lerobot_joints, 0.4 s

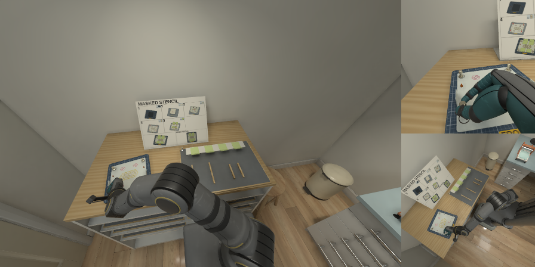R joints -56 44 13 96 66 -37 13, 377 516 47, 20 74 -64, 97 -26 0, 1, tips 13 29 105, 13 49 105, 5 37 56. Torso joints 582. Base. Camera 21 146 660, 73 -13 -68, -17 -99 0
{"j1.pos": -55.9, "j2.pos": 43.8, "j3.pos": 12.5, "j4.pos": 95.7, "j5.pos": 66.3, "j6.pos": -37.4, "j7.pos": 13.5, "grip.pos": 2, "thumb_x.pos": 13.1, "thumb_y.pos": 29.2, "thumb_z.pos": 104.9, "index_x.pos": 13.1, "index_y.pos": 49.5, "index_z.pos": 105.5, "middle_x.pos": 5.4, "middle_y.pos": 36.8, "middle_z.pos": 56.5, "t1.pos": 581.7, "forward.pos": 0.0, "left.pos": 0.0, "turn_left.pos": 0.0}

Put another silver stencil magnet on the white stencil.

{"j1.pos": -56.1, "j2.pos": 45.9, "j3.pos": 12.4, "j4.pos": 95.0, "j5.pos": 64.4, "j6.pos": -38.0, "j7.pos": 15.5, "grip.pos": 0, "thumb_x.pos": 13.0, "thumb_y.pos": 35.5, "thumb_z.pos": 102.8, "index_x.pos": 13.4, "index_y.pos": 44.0, "index_z.pos": 103.7, "middle_x.pos": 5.3, "middle_y.pos": 36.7, "middle_z.pos": 57.1, "t1.pos": 581.7, "forward.pos": 0.1, "left.pos": 0.2, "turn_left.pos": 0.0}
